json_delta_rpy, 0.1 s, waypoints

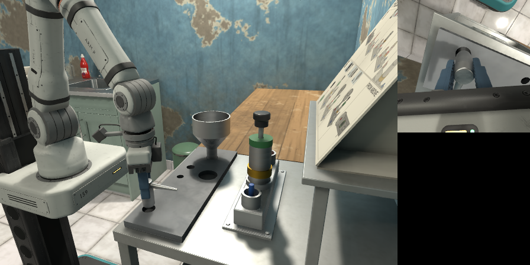R 434 -85 73, 0 0 -100, -47 88 0, 29. Camera 774 -539 417, -37 86 -35, 92 38 -4

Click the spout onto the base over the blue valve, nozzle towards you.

{"arm": {"position": {"x": 31.3, "y": 6.1, "z": 45.8}, "rotation": {"roll": 0.0, "pitch": 0.0, "yaw": 29.8}, "grip": 0.00}}
